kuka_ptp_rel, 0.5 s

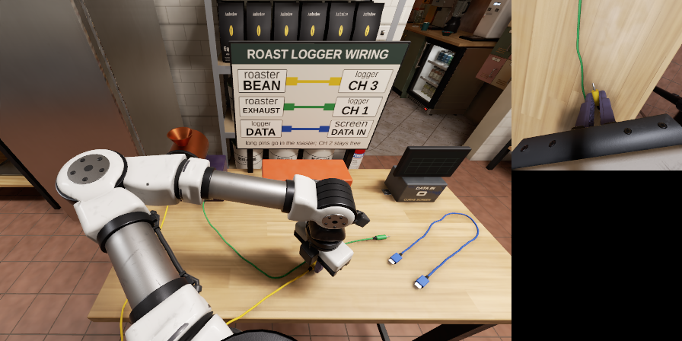R joints -51 102 83 145 81 80 138, 505 -125 32, 5 -6 -100, -80 -59 0, 11. Torso joints 626. Base. Camera 254 3 527, 76 3 -65, 4 -100 0

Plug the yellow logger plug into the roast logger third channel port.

PTP_REL {A1 3.77, A2 3.17, A3 -0.26, A4 -10.01, A5 -2.60, A6 1.06, A7 -13.36}
GRIP(0.3)
